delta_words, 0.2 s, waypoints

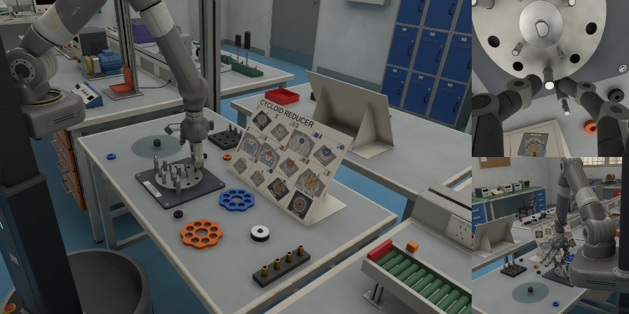R -131 649 1141, -2 100 7, -29 -7 95, 21, tips 0 -23 176, 30 122 159, 0 21 178, -30 124 158. Base. Camera 722, 1 48 87, 100 -2 0

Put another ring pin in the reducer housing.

R up 41 away 2 tipnear 1 open 3t500498500i500503497m500502500r500501499 B500500501
